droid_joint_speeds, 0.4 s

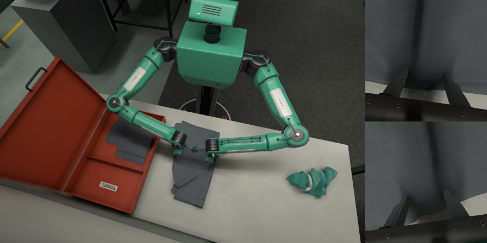R joints 76 27 -98 105 -106 80 -10, 511 -62 833, -1 -1 -100, 100 -1 -1, 64. L joints 80 34 -103 108 76 -75 -14, 510 118 832, 0 0 -100, -100 1 0, 67. Torso joints 645. Base. Camera 839 83 1944, -43 -15 -89, -26 97 -4

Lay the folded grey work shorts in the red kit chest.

[-0.06, -0.02, -0.04, -0.05, -0.06, -0.06, -0.01, 0.42, -0.07, -0.01, -0.02, -0.05, -0.04, 0.06, -0.02, 0.42, 0.000, 0.000, 0.000, 0.000]
